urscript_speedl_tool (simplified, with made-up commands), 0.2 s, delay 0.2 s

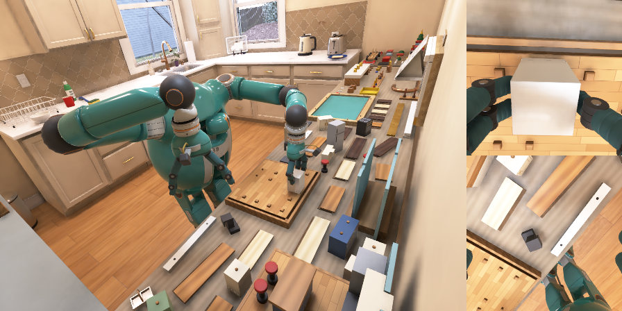R -130 360 490, 1 100 0, -100 1 -4, 126, tips 0 -75 146, 12 74 147, -12 74 147. L 159 544 721, -1 100 -2, -59 -2 -81, 45, tips 0 31 145, 12 -31 147, -12 -31 146. Base. Camera 639, -7 51 86, 99 13 0

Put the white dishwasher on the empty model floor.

right: speedl(in_tool([0.000, 0.000, 0.000, 0.00, 0.00, 0.00]), a=5)
right: rq_move(0)
right: set_thumb([0.000, 0.000, 0.000])
right: set_index([0.000, 0.000, 0.000])
right: set_middle([0.000, 0.000, 0.000])
left: speedl(in_tool([0.001, -0.002, 0.025, 0.00, 0.00, 0.00]), a=5)
left: rq_move(195)
left: set_thumb([0.000, 0.000, 0.000])
left: set_index([0.000, 0.000, 0.000])
left: set_middle([0.000, 0.000, 0.000])
set_base([0.000, 0.000, 0.00])
